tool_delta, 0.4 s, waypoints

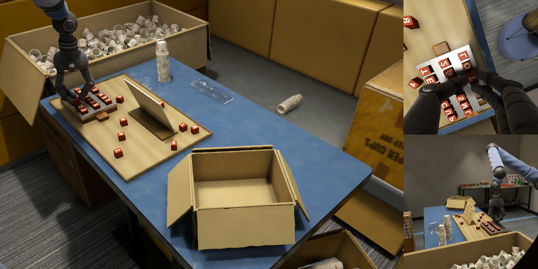R -452 658 1057, -7 100 -6, -96 -8 -28, 10, tips 0 -17 176, 15 21 179, -15 11 176. Base. Camera 1492, 0 62 78, 100 0 0

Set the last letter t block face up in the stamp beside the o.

R499499509500500500490t500508497i500488496m500500500 B500500500
